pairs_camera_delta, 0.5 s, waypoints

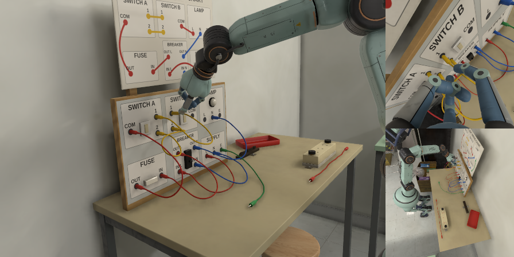R -30 -71 952, -37 56 74, 69 70 -18, 26, tips 0 28 102, 15 9 146, -15 8 146. Base. Camera 425, -6 -98 -21

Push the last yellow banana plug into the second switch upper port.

position x=-13 y=+17 z=+26 rotation rx=+0.3 ry=-0.1 rz=+0.3 grip=+1 thumb thumb_x=+0 thumb_y=+0 thumb_z=-1 index index_x=+0 index_y=+0 index_z=+0 middle middle_x=+0 middle_y=+0 middle_z=+0
